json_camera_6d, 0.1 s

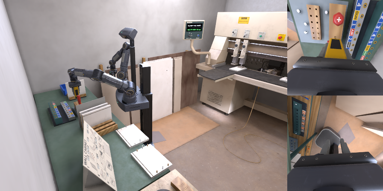R -392 -218 2293, 0 90 43, 47 -38 79, 34. L -690 -29 1788, 0 90 43, -83 24 -50, 42. Base. Camera 946, -1 -90 -43
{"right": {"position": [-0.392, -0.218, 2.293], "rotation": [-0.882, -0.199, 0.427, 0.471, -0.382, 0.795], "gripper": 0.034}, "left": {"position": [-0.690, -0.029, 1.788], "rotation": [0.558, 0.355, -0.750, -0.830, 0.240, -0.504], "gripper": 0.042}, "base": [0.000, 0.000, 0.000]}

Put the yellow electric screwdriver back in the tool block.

{"right": {"position": [-0.392, -0.218, 2.293], "rotation": [-0.882, -0.200, 0.427, 0.472, -0.383, 0.795], "gripper": 0.034}, "left": {"position": [-0.690, -0.009, 1.798], "rotation": [0.557, 0.354, -0.751, -0.830, 0.240, -0.503], "gripper": 0.032}, "base": [0.000, 0.000, 0.000]}
